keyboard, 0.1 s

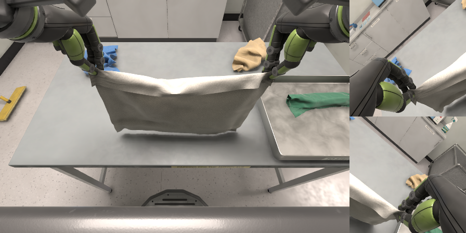R 190 234 257, -1 100 1, -6 -1 100, 0, tips 16 32 123, 23 44 124, 6 44 124, -10 43 56, -22 42 51. L -161 235 259, 1 100 0, -9 0 -100, 0, tips 16 -43 123, 23 -54 125, 6 -52 123, -11 -43 56, -22 -42 51. Base. Head 0 58. Camera 1326, 0 85 53, 100 0 0

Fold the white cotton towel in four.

R> f6 w6 L> f6 w6
